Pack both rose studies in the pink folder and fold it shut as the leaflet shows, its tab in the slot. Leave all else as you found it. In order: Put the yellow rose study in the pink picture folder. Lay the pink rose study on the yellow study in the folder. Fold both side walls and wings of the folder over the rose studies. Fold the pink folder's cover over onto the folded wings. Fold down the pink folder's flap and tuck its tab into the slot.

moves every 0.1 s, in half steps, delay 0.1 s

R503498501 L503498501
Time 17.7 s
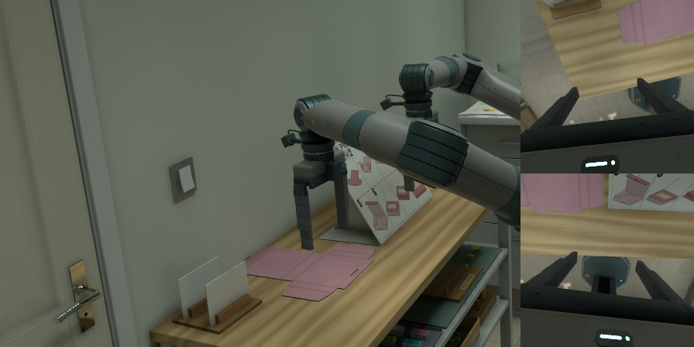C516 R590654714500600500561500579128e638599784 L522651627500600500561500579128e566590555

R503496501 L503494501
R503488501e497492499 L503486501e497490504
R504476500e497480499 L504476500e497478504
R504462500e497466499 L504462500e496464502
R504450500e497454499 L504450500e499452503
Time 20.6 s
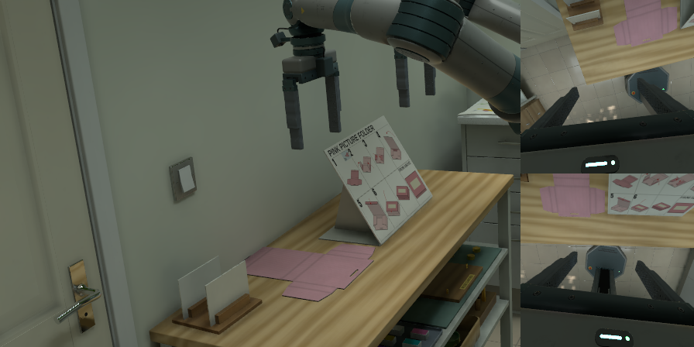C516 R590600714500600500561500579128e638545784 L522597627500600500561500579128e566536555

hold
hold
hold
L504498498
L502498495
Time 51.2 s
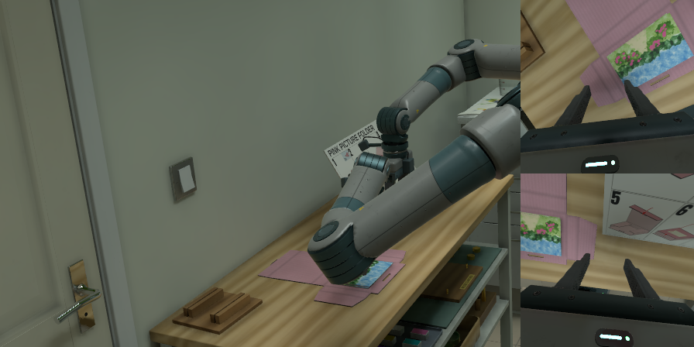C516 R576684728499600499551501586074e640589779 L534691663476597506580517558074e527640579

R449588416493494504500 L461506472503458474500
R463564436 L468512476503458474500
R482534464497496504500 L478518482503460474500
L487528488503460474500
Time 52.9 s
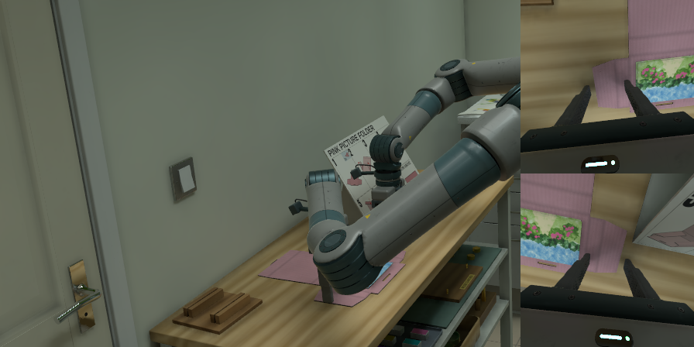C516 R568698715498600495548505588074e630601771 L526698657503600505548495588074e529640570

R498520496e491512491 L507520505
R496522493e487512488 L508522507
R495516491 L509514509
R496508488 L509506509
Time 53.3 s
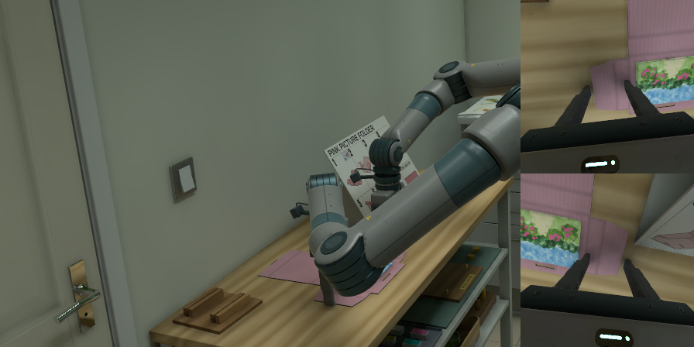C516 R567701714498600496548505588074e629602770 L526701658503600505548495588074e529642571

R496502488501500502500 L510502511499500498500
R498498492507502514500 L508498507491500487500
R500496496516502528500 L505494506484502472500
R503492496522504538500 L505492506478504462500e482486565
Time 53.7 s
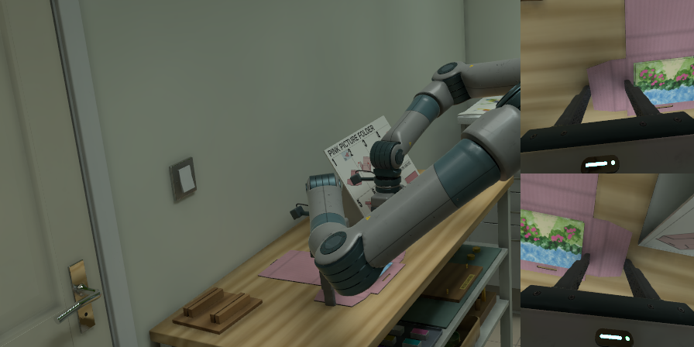C516 R566701713494600498548504588075e627602769 L527701659506600502548495588074e529642573

R503488496523504545500 L505486506478506457500e474470567
R499476494524508544500 L508476507480508465500e469456563
R496464488524510544500 L509464509485510474500e469448554
R492450484525508541500 L513452513488508486500e470442547
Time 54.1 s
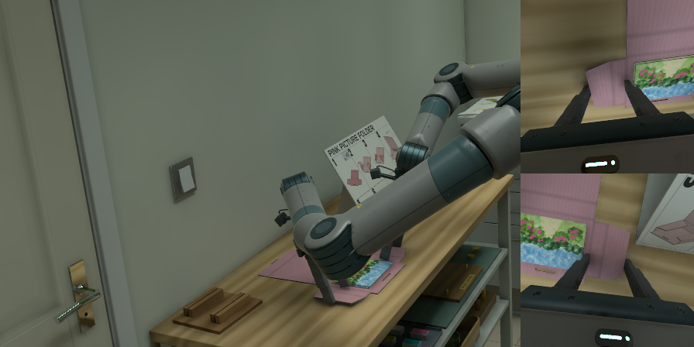C516 R566699713472595512550504587075e629603770 L528700660527596489550496587075e526639582

R490442476527504540500 L516446519493504495500e472442539
R485438467528502537500 L521442528496500500500e475444539
R483440462527500536500 L524444535496500502500e478446545
R479446459524500535500 L526448538e482454545
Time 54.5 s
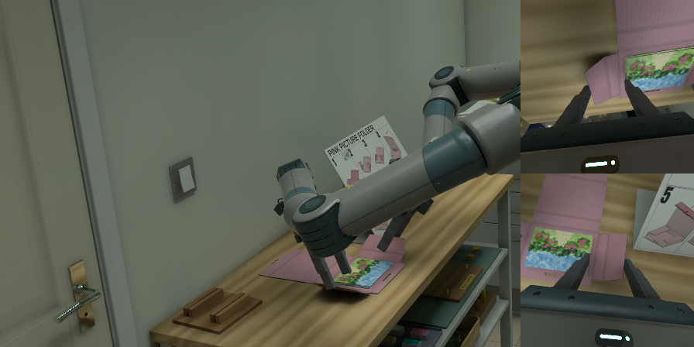C516 R565692711455586526552502585075e625604767 L529693662530594484552498585075e521629589

R481454463521500532500 L525456537498500501500e486460543
R488468472514500524500 L518470527e491472531
L512482514
hold
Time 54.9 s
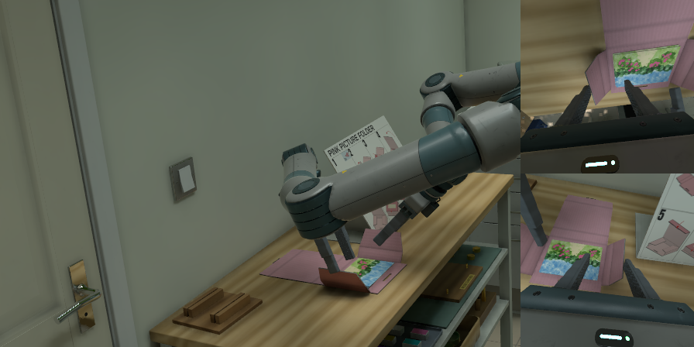C516 R562684704441572536552500585075e617607759 L533685668529594482552501585074e518622595

R501496497501500502460 L504496503502500499460
R502498499500500500460 L504498503500500500460
R502498499500500500460 L503498501500500500460
R502498499500500500460 L503498501500500500461
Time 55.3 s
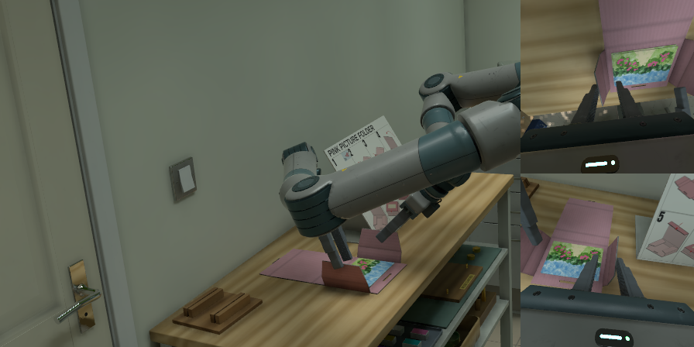C516 R562684704440571537552500585031e616607757 L533685668529594482552500585030e518621595

hold
hold
L503498501
hold
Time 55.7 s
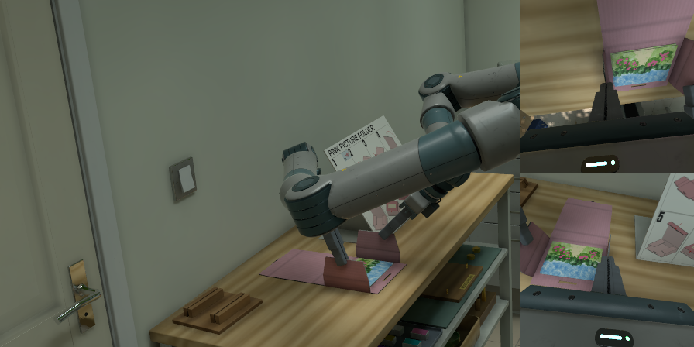C516 R561684704440571537553499585002e616607757 L533685668529594482553500585002e518621595

hold
R505500502514498493500 L501500497487498509500e496480531
R506502504528498484500 L499502494473498518500e491452561
R507508505539498476500e435466430 L496508493461498524500e492438585
R508514507543498474500e428464415 L495514489455498527500e498434602
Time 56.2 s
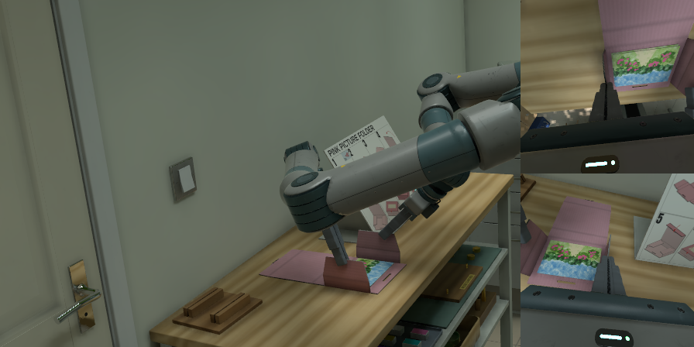C516 R562684704442571541552493585002e613606755 L533685668526594477552506585002e517619599

R508520507546498472500 L495520491454498528500e507440615
R507526505546498472500 L496524493455498530500e515444618
R506532504546498472500 L498528496455498530500e527456628
R504534500543498474500 L499530498458498528522e535466626
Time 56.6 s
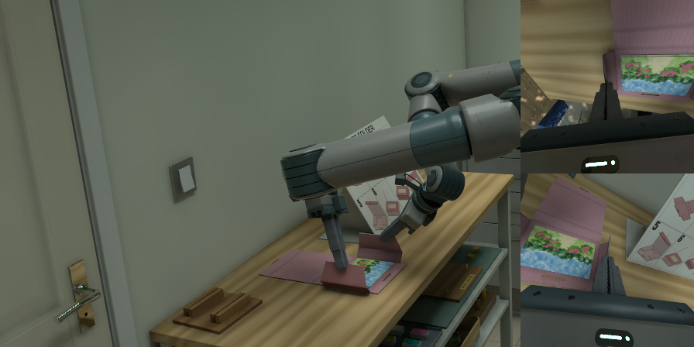C516 R562686705453566558549465580002e602602740 L532688667512588454549535580002e517608616

R504524498530498480500 L499522498470500520500e530482590
Le518492549
R504504500 L503500501496500504500
L507496505503500501516
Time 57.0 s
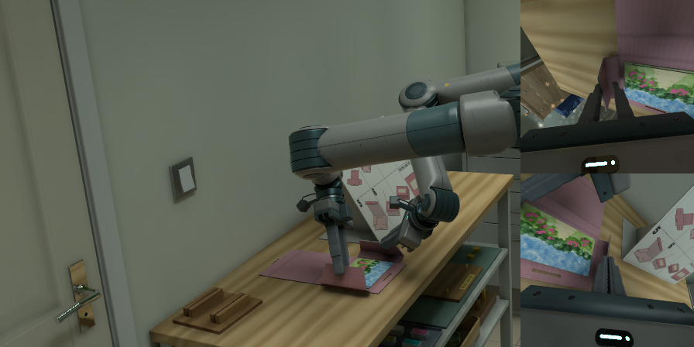C516 R562690705460559570544445571002e597606729 L532692666503578437543555571024e521604631

L522486529514500493500
L537478555528500484500
L543482568537500477500
L542494564543500474500
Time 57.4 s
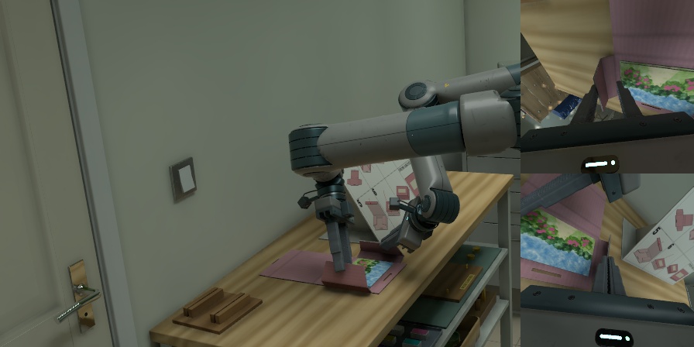C516 R562691705460558570543444571002e597606729 L534690670505581442545550574040e521603631

L536512553545500473500
R504502498500500500540 L531524543546500472500e484524441
R504502498500500500540 L522534529546500472500
R501502497496500502540 L514538520543498474500
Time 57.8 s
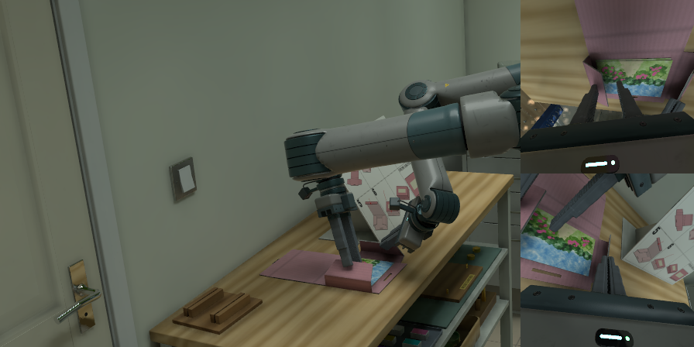C516 R562691705460558571543444571003e597606729 L540691679517591463551524583041e519604624

R490496480486500507540 L509530509530498480500
R477490460472500516500
R468488447463500523500
R467490443457500526514
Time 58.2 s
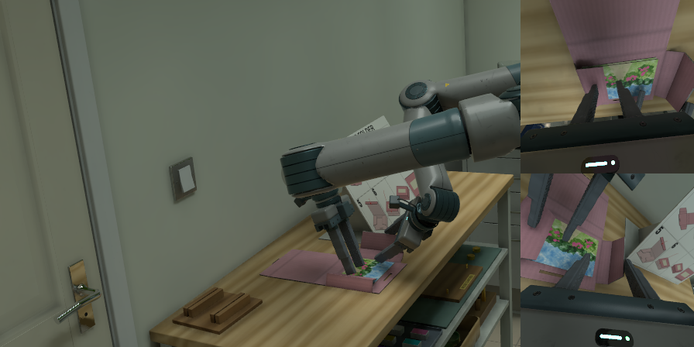C516 R561690702458561567545450574074e597605729 L541696682529594481552501586040e517609613

R464496442455500527500 L501506497502500499500
R464502438454500528500
R467508443455500530500
R471512452458498528500
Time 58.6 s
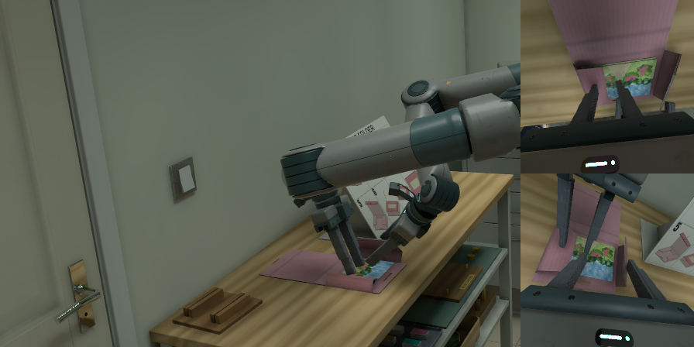C516 R555690693449569551551476583088e600606734 L541696682529594482552500586040e517609612

R479518463470498520500
R485524474 L501502497501500502500
R491528482 L499480498506500512500
R495530489 L495458503513502520500
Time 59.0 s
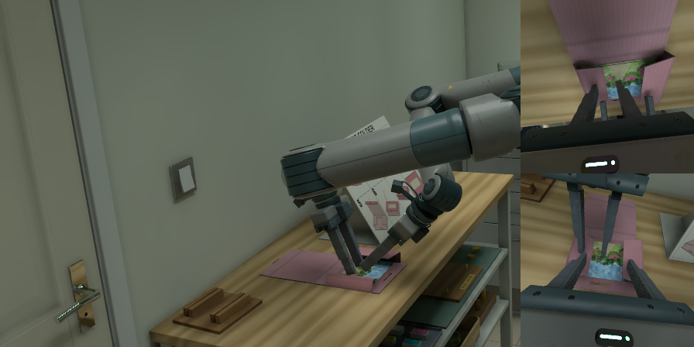C516 R551692686440571538552499585088e602611737 L541696682529594483552500586040e517609612

R499522494498500501500 L482450514514516520500
L469456527513530513500
L461468538510542506500
L455474543510546502500
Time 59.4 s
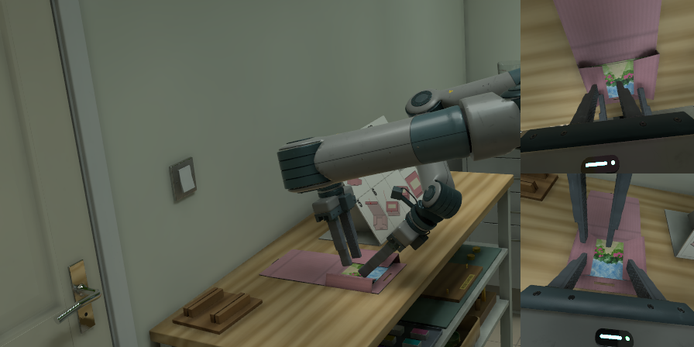C516 R550695685439570537552500585087e602614736 L539690684519597488557499582040e515604610

L453480544509548500500
L452484542507548501540e508486543
L452488542507548501540
L452492542508548503540
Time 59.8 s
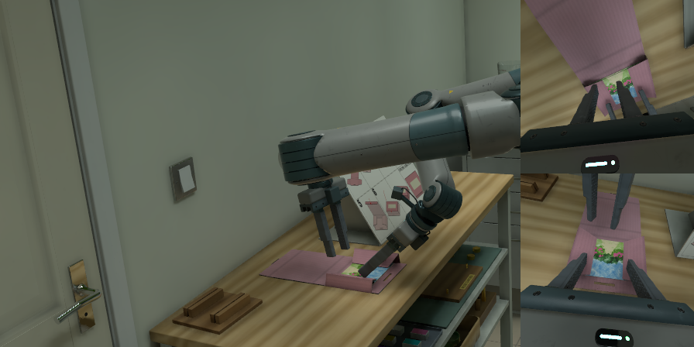C516 R550695685439570537552501585087e603614736 L531686691515598488577496564044e516602616

L450498543508548503540
L450504543510548502540
L450510543510548502515
L450512543510548502500
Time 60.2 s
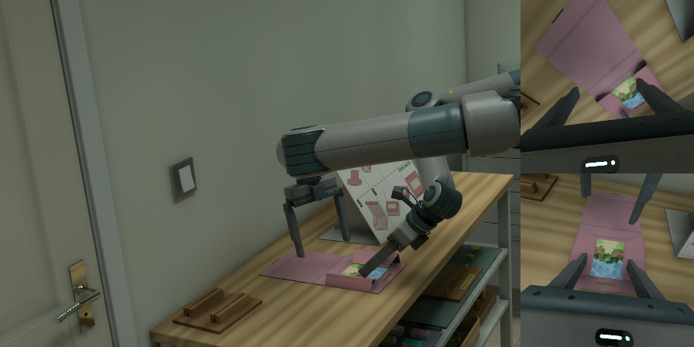C516 R550695685439570537552501585087e602614736 L522686698512599489591494540124e518601622

L450512543508548503500
L449510541508548503500
L450512543508548503500
L451512541508548503500e521506545
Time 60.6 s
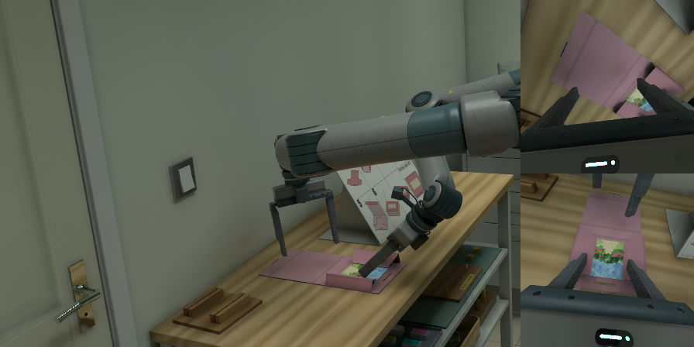C516 R550695685439570537552501585087e602614736 L514688705509599491599492514128e520603628

L456516538510548502500
L461518533510548502500
L468524525510548502500
L478530518508548503500
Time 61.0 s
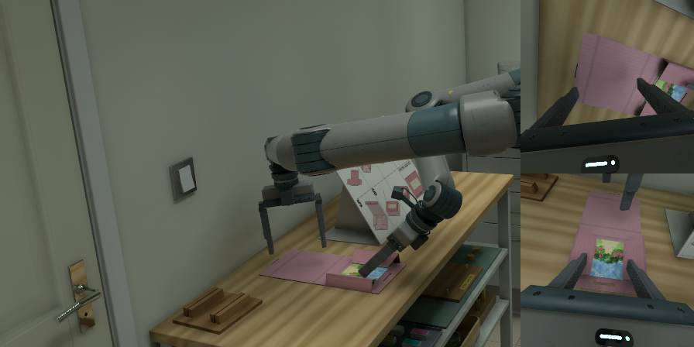C516 R550695685439570537552501585087e602614736 L506691711506600493599493486128e523604635

L486536512508548503500
L490536507508544503500
L495526503507532501500
L499514503
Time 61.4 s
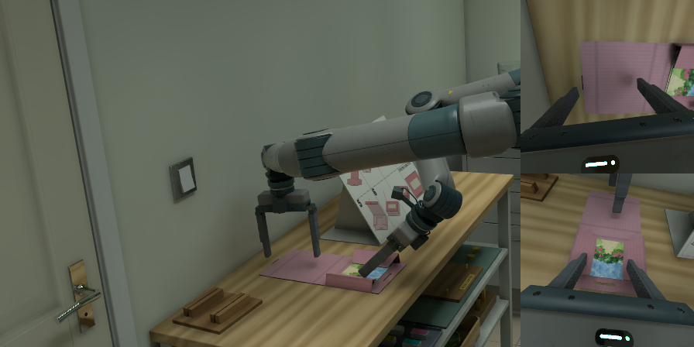C516 R550695685439570537552501585087e602614736 L503696714504600496591495460128e525608637

hold
hold
hold
R504510500 L507508501
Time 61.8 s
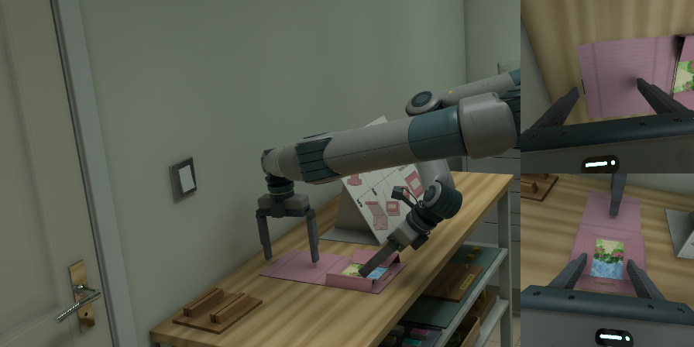C516 R550695685439570537552501585087e602614736 L502698714504600498588495453128e525609636

R504512500 L513518500500502500500
R504514500 L515520499
L514514497
L511506495
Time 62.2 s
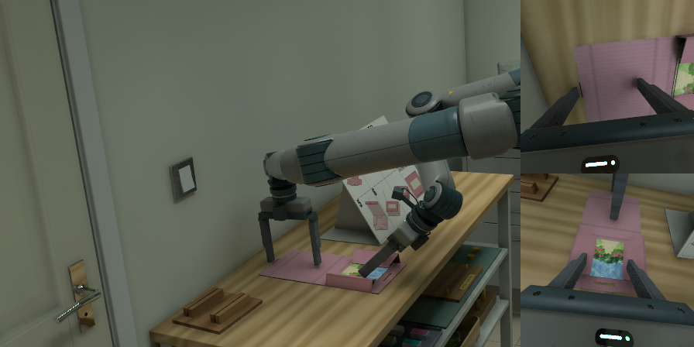C516 R550696685438570537552501585087e602614736 L504701714504600498588495452128e525611637

L508502494499500503500
L506496495494500505500
L506492495484500508500e517486538
L507484496473500514500
